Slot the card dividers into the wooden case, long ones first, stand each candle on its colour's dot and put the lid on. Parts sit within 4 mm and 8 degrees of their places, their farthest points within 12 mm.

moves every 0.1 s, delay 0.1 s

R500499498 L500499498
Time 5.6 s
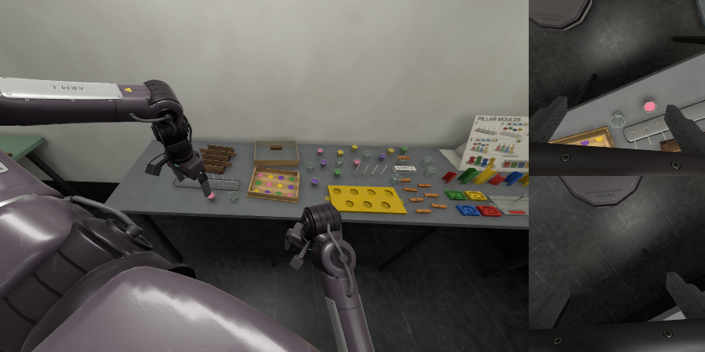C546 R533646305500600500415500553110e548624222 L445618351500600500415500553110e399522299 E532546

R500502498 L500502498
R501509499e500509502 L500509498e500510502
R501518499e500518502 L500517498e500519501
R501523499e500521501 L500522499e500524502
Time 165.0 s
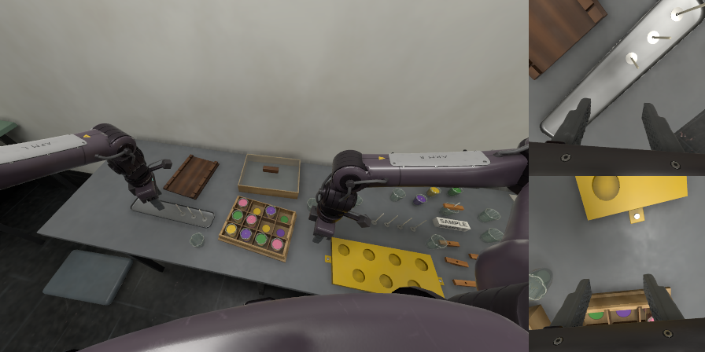C552 R547650313499600500465500406059e613552295 L406651340500600500546500411058e391544276 E491552

R518500502500517500500
R519499502500517500500
R519499502500517499500e509498489
R518500502500518499500e507497491
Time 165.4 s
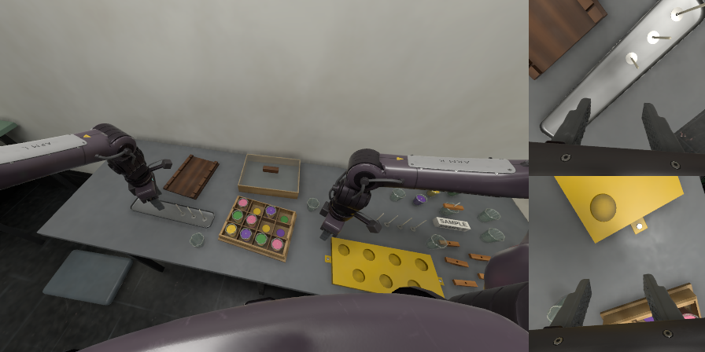C552 R555650314499600500441500419059e619552288 L406651340500600500546500411058e391544276 E491552

R518500503500518500500e507499489
R519499503500517500500e508498488
R519499502500517500500e507499488
R518500501500517500500
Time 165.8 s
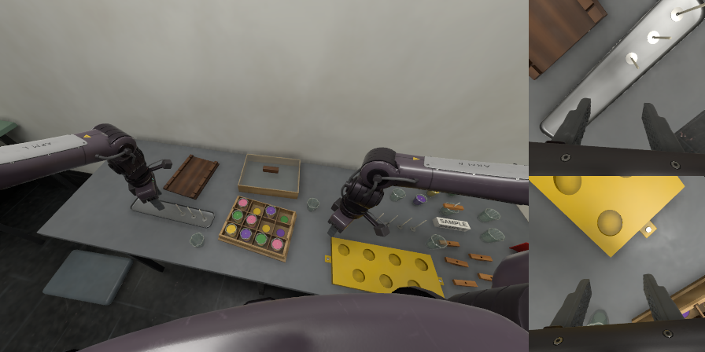C552 R564651316500600500421500438059e623551282 L406651340500600500546500411058e391544276 E491552

R518500501500518500500
R519499502500518500500
R519499502500517500500
R518499502500517500500
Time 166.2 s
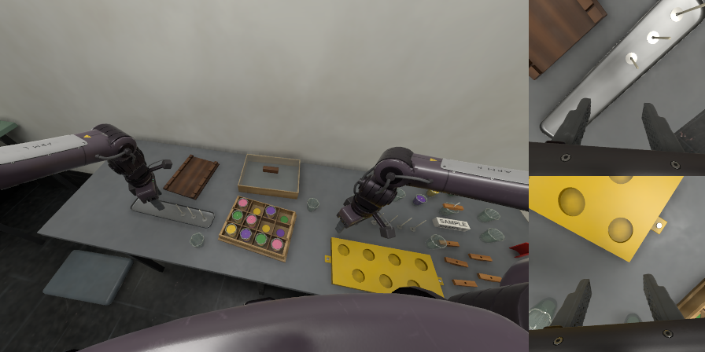C552 R572651317500600500407499462059e626552276 L406651340500600500546500411058e391544276 E491552

R518500502500517500500
R518500502500517500500
R518499502500518500500
R518499502500518499500
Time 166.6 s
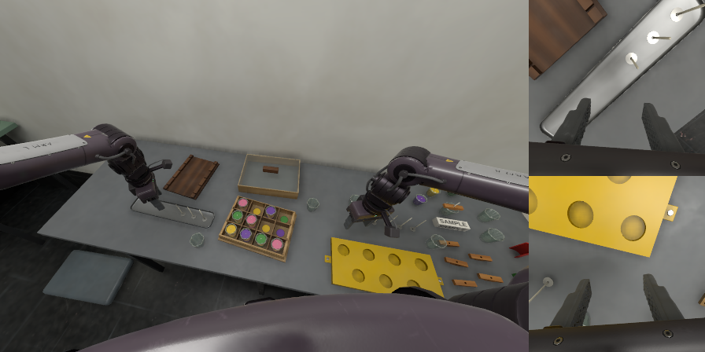C552 R581651319499600500400499492059e629552269 L406651340500600500546500411058e391544276 E491552

R518499502500517499500
R519499502500517500500
R520499502500517500500
R523500503500518500500
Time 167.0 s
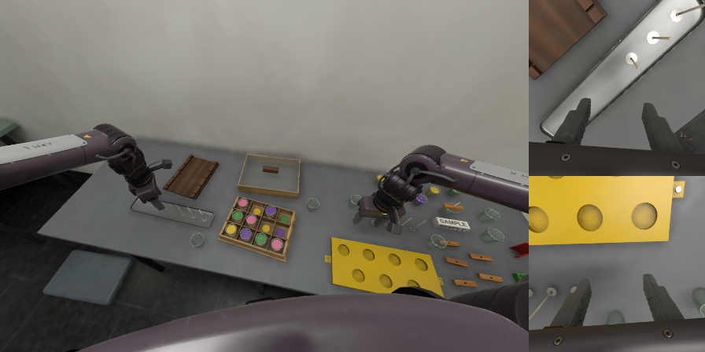C552 R589651320500600500401500516059e630552266 L406651340500600500546500411058e391544276 E491552

R526500503500518500500
R532499504501516500500
R538499506501514500500
R536499505500511500500
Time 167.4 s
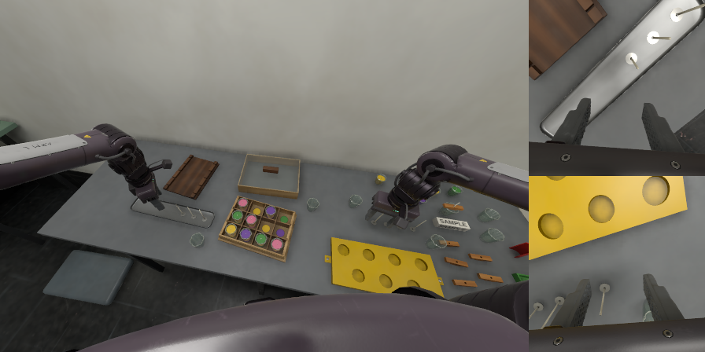C552 R601651322499600500409499542059e631551261 L406651340500600500546500411058e391544276 E491552

R525499503
R514499501500501499500
hold
hold
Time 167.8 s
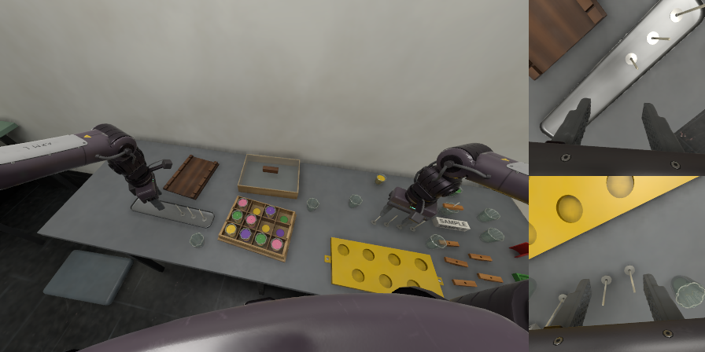C552 R613651324499600500414499550059e631551259 L406651340500600500546500411058e391544277 E491552

R499499499
hold
B500498502
B499491508
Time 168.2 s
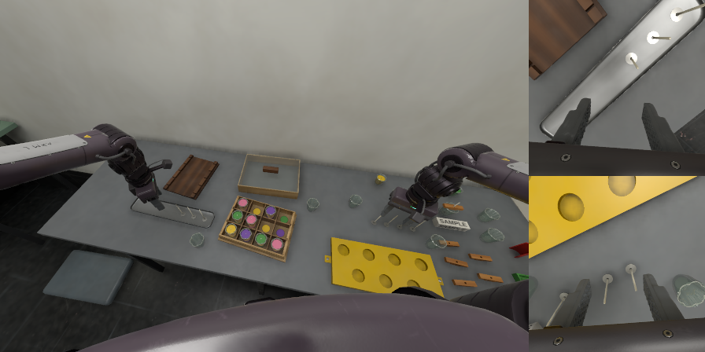C551 R613651324500600500414500550059e631551259 L406651340500600500546500411058e391544277 E491552

B498480516
B498469524
B498460531
B497454537
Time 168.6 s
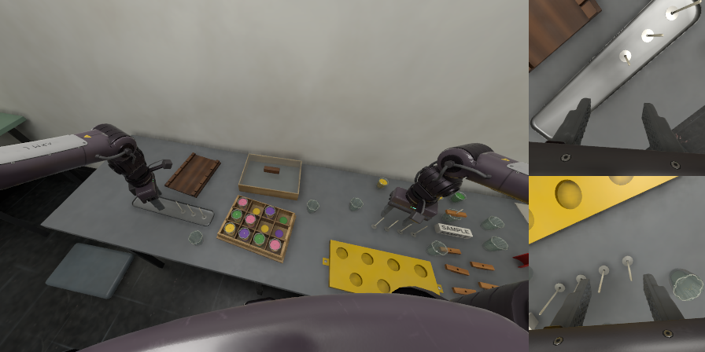C551 R614650324500600500414500550059e633551259 L407651340501600500546499411058e393544277 E491552

B497449541
B497447543
B497446543
B497448542
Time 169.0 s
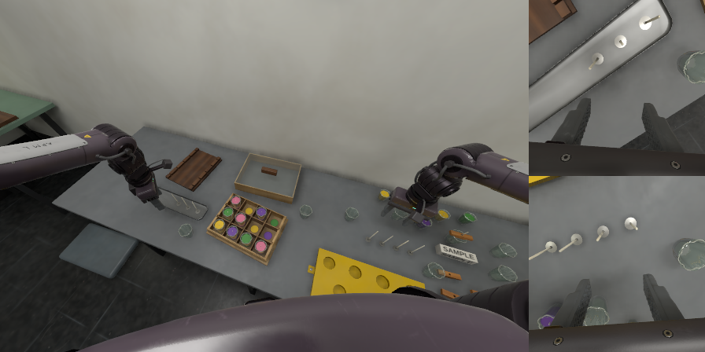C551 R613651325500600500414500550059e631551260 L406651340500600500546500411058e391544277 E491552

B497451539
B497457535
B498464529
B498473522
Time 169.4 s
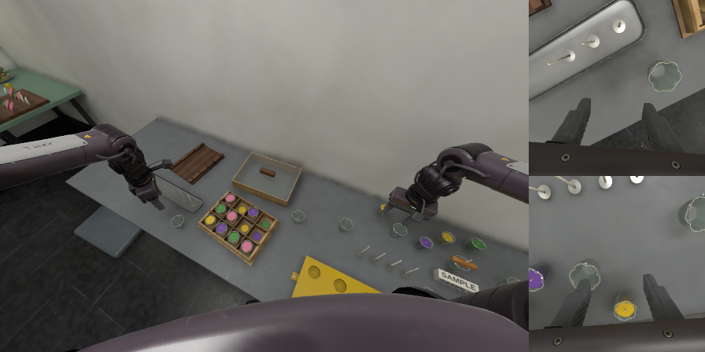C551 R613651325500600500414500550059e630551259 L406651340500600500546500411058e390544277 E491552

B498482515
hold
hold
hold
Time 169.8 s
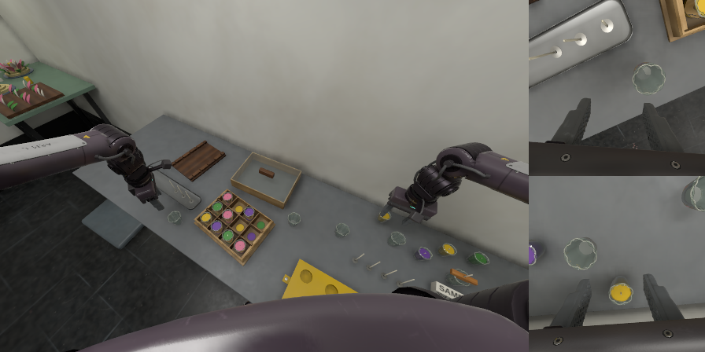C552 R612651324500600500414500550059e630551259 L405651340500600500546500411058e389544276 E491552

hold
hold
hold
hold
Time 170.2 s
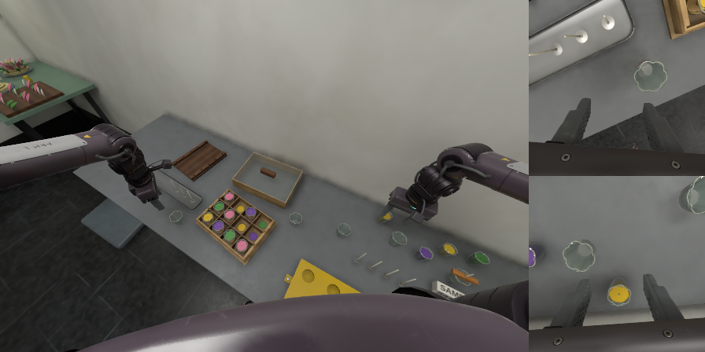C551 R613651324500600500414500550059e632551259 L407651340501600500546500411058e391544277 E491552

hold
hold
hold
R501501503
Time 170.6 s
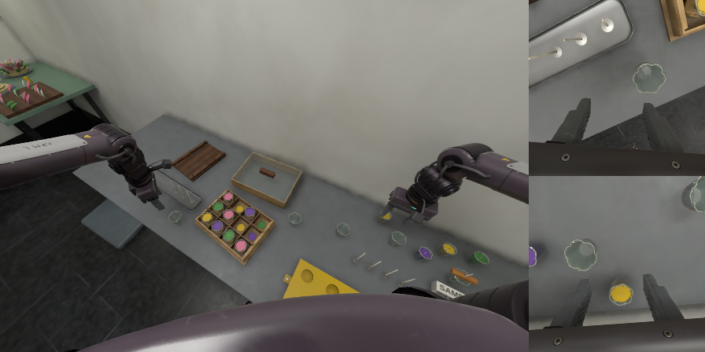C552 R613651324500600500414500550059e631551259 L406651340500600500546500411058e391544277 E491552

R505504509501500499500
R510509518504500498500
R513513526507500496500
R513517526507500495500
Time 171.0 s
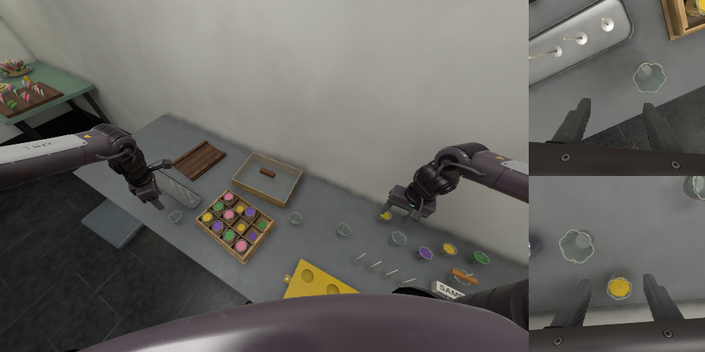C551 R615653329501600502414500550059e631552262 L406651340500600500546500411058e391544277 E491552

R511519520507499496500
R506515512505499497500
R503510504
R500505500
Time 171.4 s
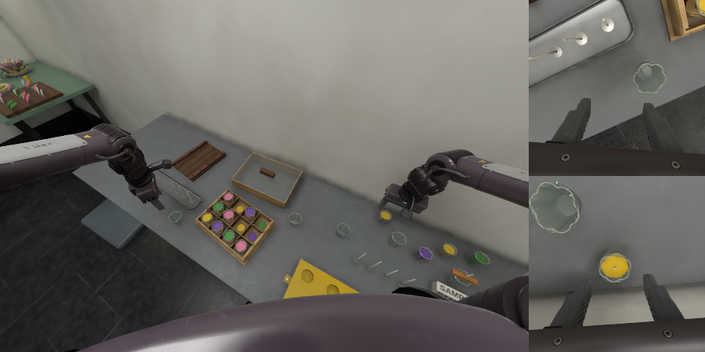C552 R620661338507599511413500550059e629553268 L406651340500600500546500411058e391544276 E491552

hold
hold
R500499499
hold
R498501496
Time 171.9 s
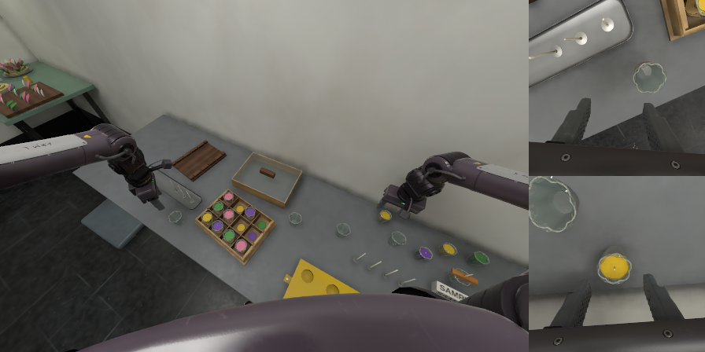C552 R621663339507599512413500550059e629554269 L406651340500600500546500411058e391544276 E491552

R496506492501501500500
R496511491
R497513494
R498511498
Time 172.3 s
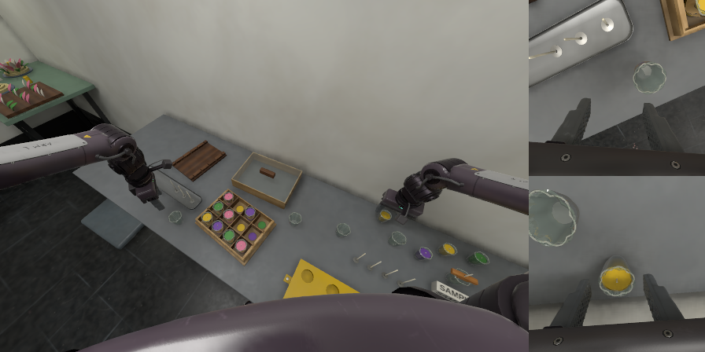C551 R620667337507599512414500551059e629554268 L406651340500600500546500411058e391544277 E491552

hold
hold
hold
hold
hold
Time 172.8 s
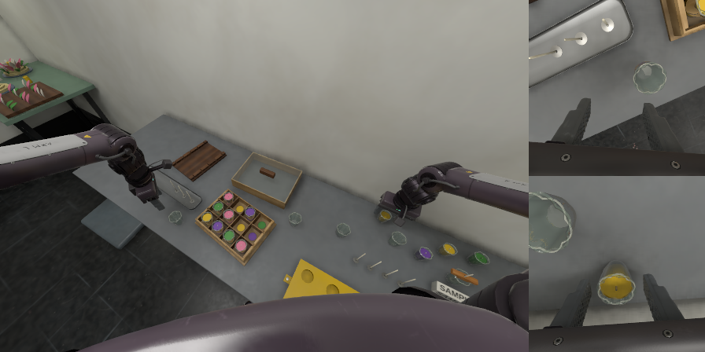C552 R619669336507599512414500550059e628555269 L406651340500600500546500411058e391544276 E491552

hold
R499499499
hold
R498498498
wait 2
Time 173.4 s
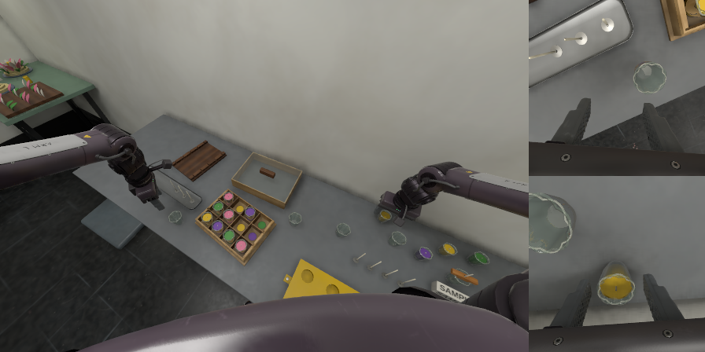C552 R619669336507599512414500550059e628555269 L406651340500600500546500411058e391544276 E491552

R500499499500500500477
hold
hold
hold
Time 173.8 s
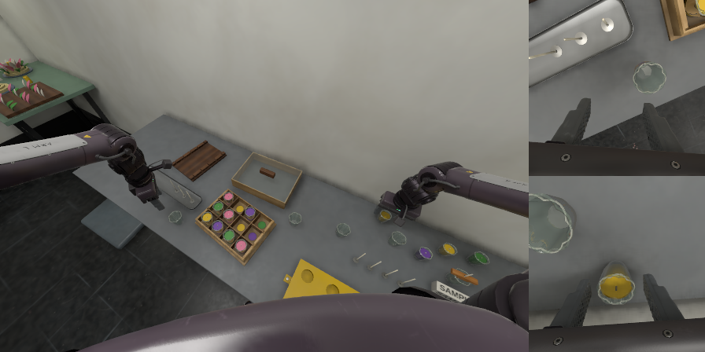C552 R619669336507599512414500550059e628555269 L406651340500600500546500411058e391544276 E491552

hold
hold
R499498499
R499492499
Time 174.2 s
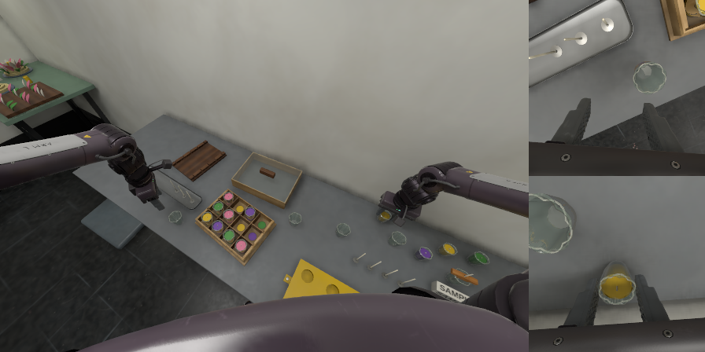C552 R619669336507599512414500550040e628555269 L406651340500600500546500411058e391544276 E491552

R499482499500500500495
R496468499
R491459499500499500500
R478461500500498500500
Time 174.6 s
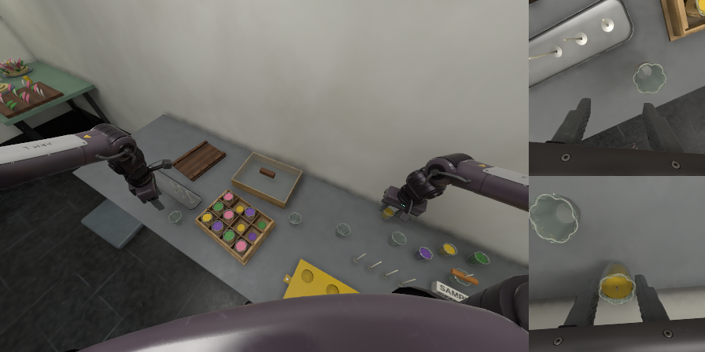C552 R618659336507599513414500550040e629553266 L406651340500600500546500411058e391544276 E491552

R464470502500497500500
R454482504500496500500
R448492504500494500500
R446497503500493500500e490500531
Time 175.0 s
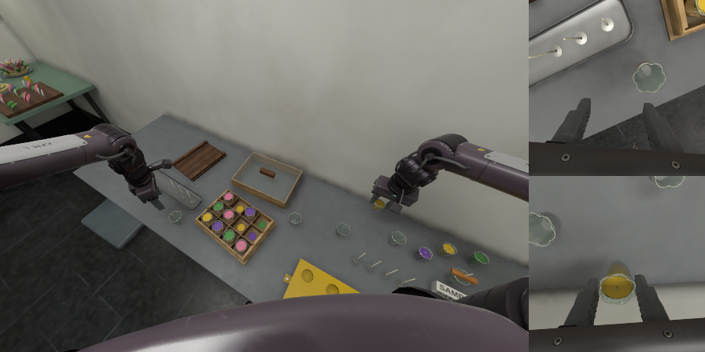C551 R601648338506599513411500545040e630552266 L406651340500600500546500411058e391544277 E491552

R446499503500492500500
R447498503500491500500
R447499502500491501500
R446499503500491501500
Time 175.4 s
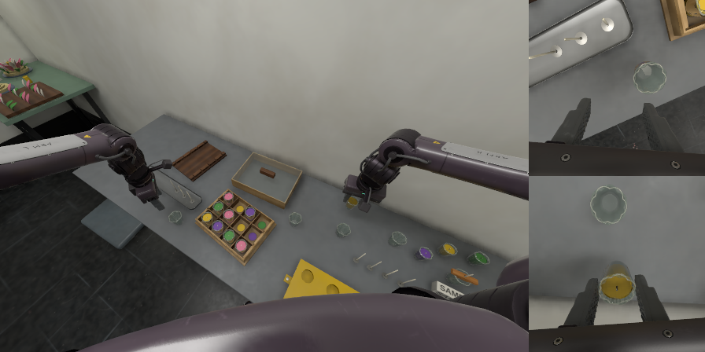C552 R578648339505599514406500533040e624552279 L406651340500600500546500411058e391544276 E491552

R446499503500491500500e475501538
R447499503500491500500
R447499504500491500500
R447499503500491500500
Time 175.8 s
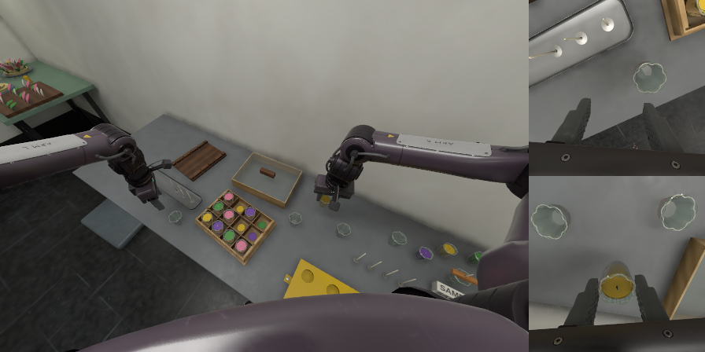C552 R554647341503599514402500520040e614553294 L406651340500600500546500411058e391544276 E491552

R448499503501492500500e463503531
R447498503501492501500e459500529
R447498503500491501500
R448499503500491500500
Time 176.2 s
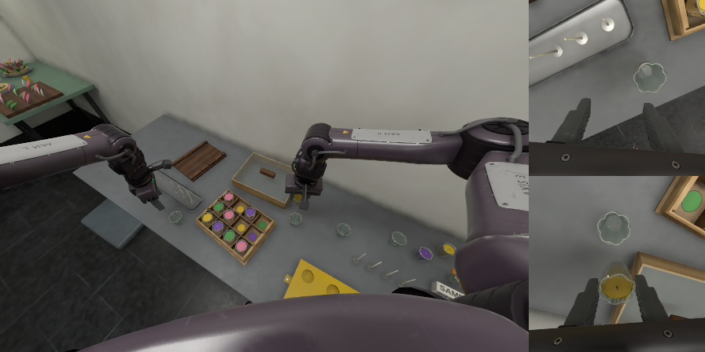C552 R530648343501599514400500507040e598554308 L407651340500600500546500411058e391544276 E491552

R448499503500491500500
R448498503500492500500
R448499503500493501500e452501513
R448499503501493501500
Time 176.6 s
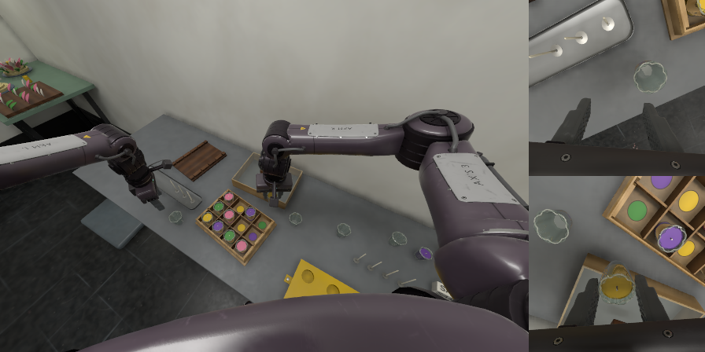C552 R506647344499599514400500494040e578556316 L407651340500600500546500411058e391544276 E491552

R449499503501494500500
R451502503
R455505503500498501500
R470507501
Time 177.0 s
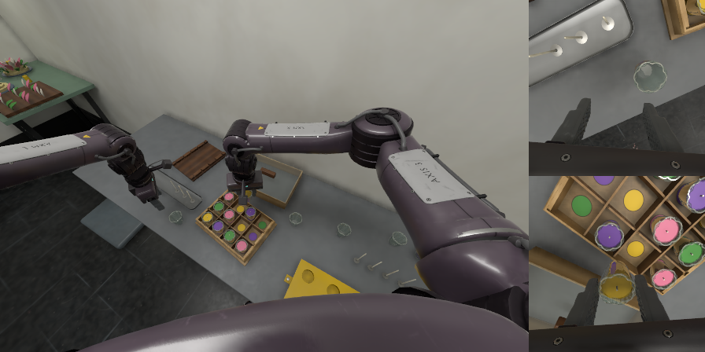C552 R484648346498599514401500487040e556557319 L407651340501600500546500411058e391544276 E491552

R485508500
R496505500
hold
hold
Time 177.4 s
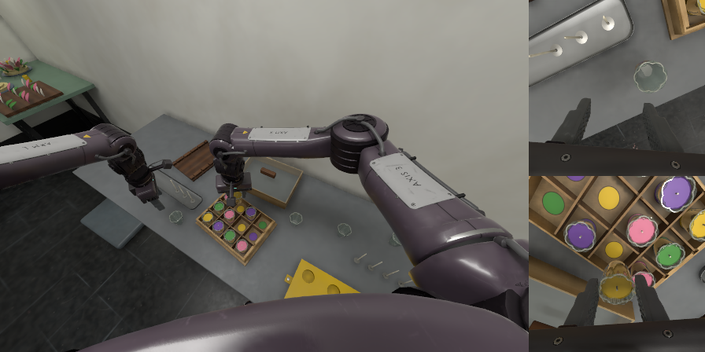C552 R477651346497599514401499486040e547560318 L407651340501600500546500411058e392544276 E491552

hold
hold
hold
R502500499
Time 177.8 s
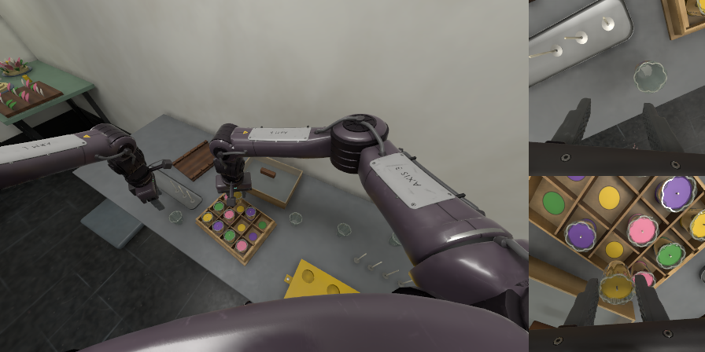C552 R477651346497599514401499486040e547560318 L407651340501600500546500411058e392544276 E491552

R503500499
hold
hold
hold
R502507498500500499500
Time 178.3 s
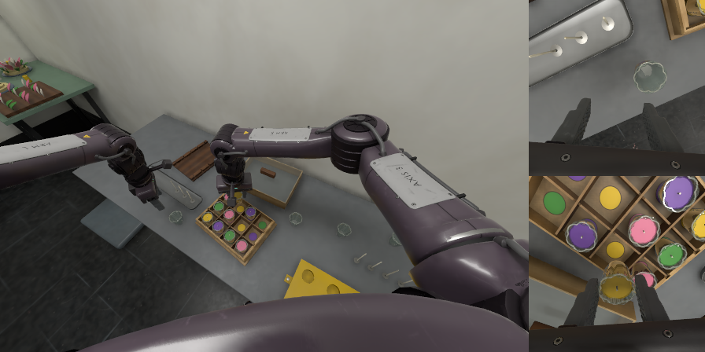C552 R477651346497599514401499486040e547560318 L407651340501600500546500411058e391544276 E491552

R502516498e490505498
R502527498
R502532499
R502526499
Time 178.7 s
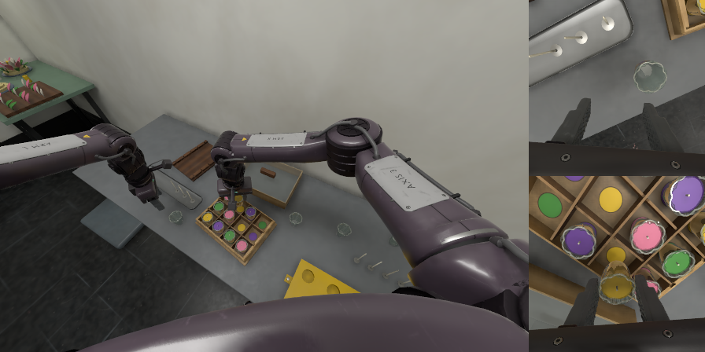C552 R477659346498599514401500486040e545563317 L407651340501600500546500411058e392544276 E491552

R502514499
R502505498
R501501498
R501500499
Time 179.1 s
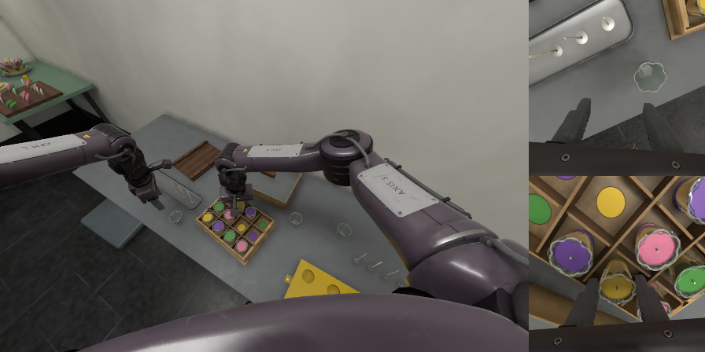C552 R478667346498599514401500486040e544567316 L407651340501600500546500411058e392544276 E491552

hold
R501500499500500500518
hold
hold
hold
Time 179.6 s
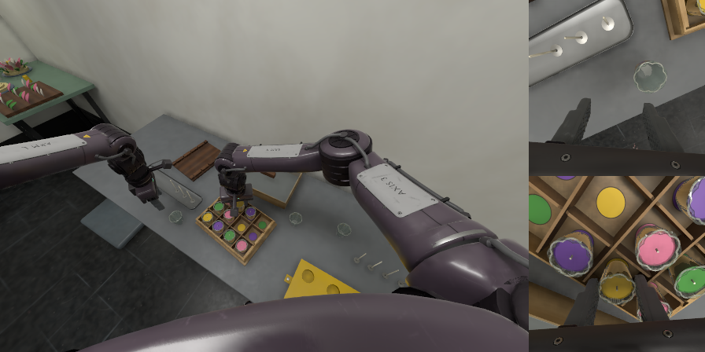C552 R478667346498599514401500486042e543567316 L407651340501600500546500411058e392544276 E491552

hold
hold
R502497499
R502491499
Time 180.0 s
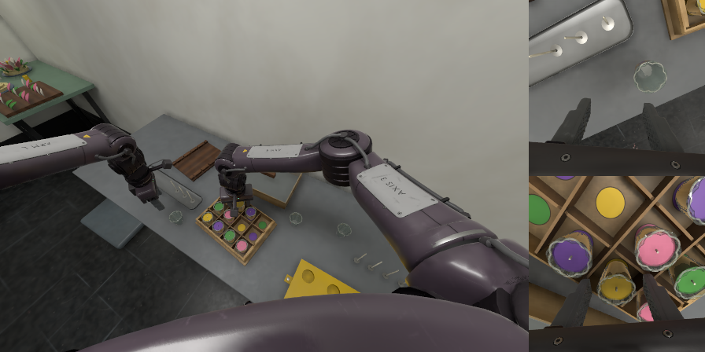C552 R478667346498599514401500486058e543567316 L407651340501600500546500411058e392544276 E491552

R502484499
R506478498
R513476496
R528482493500501500500e529488505
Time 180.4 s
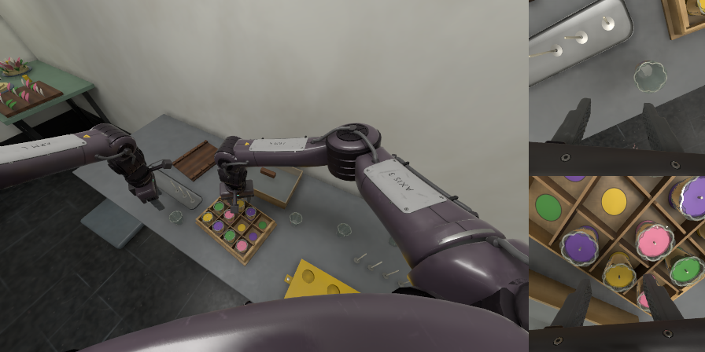C552 R480658345498599514401500486058e549563318 L407651340501600500546500411058e392544276 E491552

R543490490e540491504
R550496488500502500500e547496500
R552499487e546496497
R552499487500503500500
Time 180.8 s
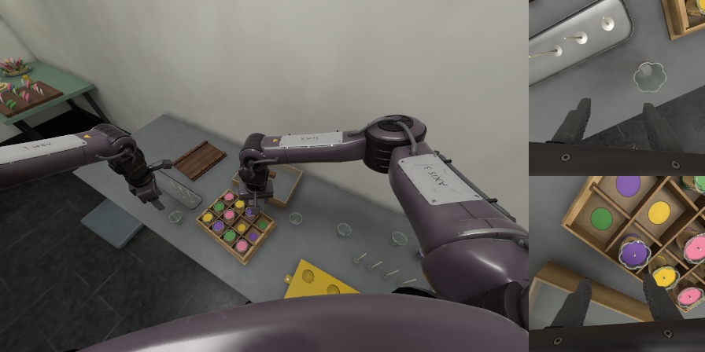C552 R500656341498599515401500488058e569560318 L407651340501600500546500411058e391544276 E491552

R552499487500504500500
R552499487499504500500
R552500486499505500500
R552500487500506500500e542495479
